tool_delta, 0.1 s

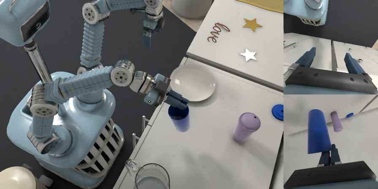R 143 809 479, 89 34 -31, 37 -13 92, 9. L 55 941 909, 0 100 0, 44 0 90, 94. Camera 1032, 1 84 54, 100 -1 0

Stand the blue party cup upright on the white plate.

R524575497481506489498 L500500500
